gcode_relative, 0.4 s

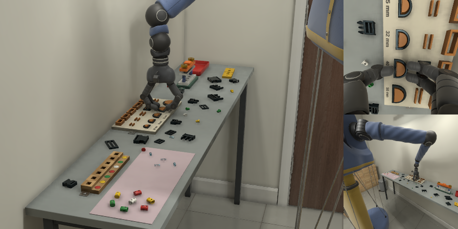R 556 -613 15, -3 2 -100, 94 -34 -3, 26, tips 0 -26 159, 15 22 160, -15 23 160. Base. Camera 648 1337 722, -6 -93 -35, -100 6 1

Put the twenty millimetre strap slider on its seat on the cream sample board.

G91 G1 X0.0 Y0.0 Z0.0 A0.0 B0.0 C0.0 S35.7
M100 (thumb) 0.0 -1.8 0.0
M100 (index) 0.0 4.1 0.0
M100 (middle) 0.0 3.2 0.0
